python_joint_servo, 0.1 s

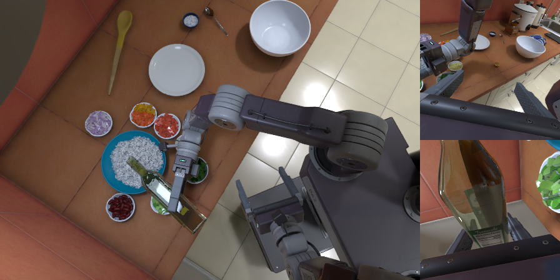R joints 42 93 71 84 92 107, 499 -232 141, 58 82 1, -1 1 -100, 62. L joints -40 42 133 122 55 5, 251 -207 224, -8 -84 -54, -100 10 0, 110. Torso joints 866. Camera 422 -152 1144, -9 -22 -97, -92 38 0
right.servo_j([0.729, 1.629, 1.232, 1.461, 1.609, 1.861])
right.gripper.move(0.062)
left.servo_j([-0.694, 0.734, 2.320, 2.122, 0.953, 0.083])
left.gripper.move(0.110)
torso.move(0.866)

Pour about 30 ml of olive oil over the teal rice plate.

right.servo_j([0.728, 1.562, 1.318, 1.448, 1.540, 1.712])
right.gripper.move(0.051)
left.servo_j([-0.694, 0.734, 2.321, 2.124, 0.954, 0.080])
